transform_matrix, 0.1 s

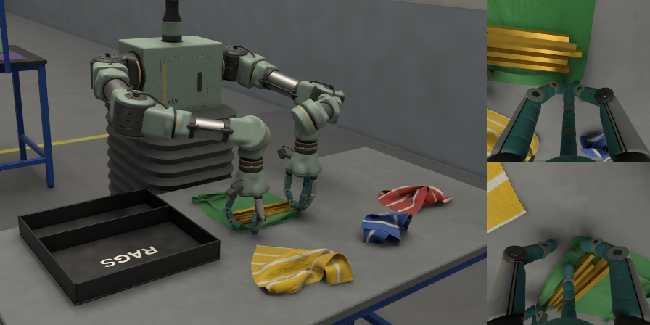R 549 -76 18, 1 1 -100, -99 10 -1, 41, tips 0 -29 146, 24 14 146, -25 14 147. L 557 91 38, 0 0 -100, -51 86 0, 1, tips 0 9 146, 9 -5 147, -5 -3 148. Base. Camera 1580 -873 655, -75 56 -34, 59 81 4
right matrix: -0.100 -0.995 0.006 0.549 -0.995 0.100 0.008 -0.076 -0.008 -0.005 -1.000 0.018; gripper: 0.041; thumb: 0.000 -0.029 0.146; index: 0.024 0.014 0.146; middle: -0.025 0.014 0.147
left matrix: -0.862 -0.506 -0.004 0.557 -0.506 0.862 -0.003 0.091 0.005 0.000 -1.000 0.038; gripper: 0.001; thumb: 0.000 0.009 0.146; index: 0.009 -0.005 0.147; middle: -0.005 -0.003 0.148
base: 0.000 0.000 0.000

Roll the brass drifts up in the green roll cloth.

right matrix: -0.100 -0.995 0.006 0.549 -0.995 0.100 0.007 -0.075 -0.008 -0.005 -1.000 0.013; thumb: 0.000 -0.028 0.146; middle: -0.024 0.014 0.147
left matrix: -0.862 -0.506 -0.004 0.557 -0.506 0.862 -0.003 0.091 0.005 0.000 -1.000 0.039; gripper: 0.032; thumb: 0.000 -0.016 0.130; index: -0.022 0.012 0.120; middle: 0.027 0.016 0.118
